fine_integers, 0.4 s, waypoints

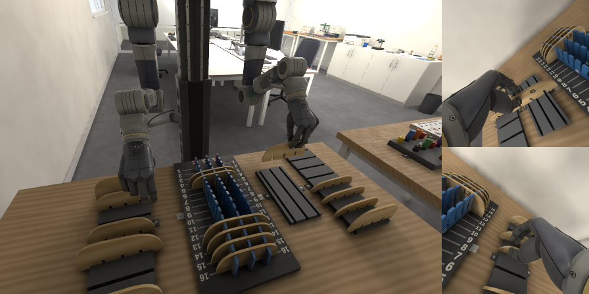R 499 -251 113, 13 0 -99, 99 -5 12, 14, tips 15 33 124, 24 61 126, 6 61 125, -10 40 66, -22 39 59. L 458 196 172, 5 0 -100, -100 5 -5, 1, tips 15 -39 124, 24 -54 126, 6 -54 125, -10 -42 56, -22 -41 51. Base. Camera 877 -217 517, -76 30 -58, 33 94 6
49914,-25091,11287,22116,21051,1409,1361,1466,3268,12409,2376,6133,12574,630,6126,12530,-1007,4005,6578,-2166,3908,5943,45810,19590,17196,-21340,22486,-505,79,1531,-3856,12418,2414,-5441,12556,646,-5431,12526,-1018,-4205,5595,-2175,-4126,5109,0,0,0

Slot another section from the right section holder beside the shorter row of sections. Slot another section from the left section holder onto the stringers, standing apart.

45452,-29863,10622,22326,21248,1009,1328,1474,3310,12414,2373,6128,12575,632,6126,12527,-1010,4009,6595,-2142,3908,5944,44775,9892,17095,-21344,22527,-544,0,1719,-5510,11786,2204,-4534,12252,532,-4586,12129,-1017,-4368,5518,-2165,-4205,5120,-2,4,0
